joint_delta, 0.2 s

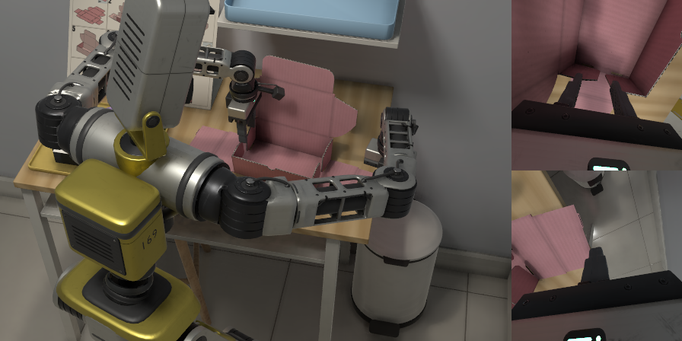R joints 75 43 -89 68 84 -78 20, 534 -302 47, -1 0 -100, 11 -99 -1, 0. L joints 82 21 -95 81 81 -79 -17, 498 70 82, 5 -1 -100, -98 -20 -5, 48. Torso joints 375. Base. Camera -767 -771 1457, 59 38 -71, 53 -85 -1

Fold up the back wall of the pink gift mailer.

R502470505440504498443500 L497494500496497500524499
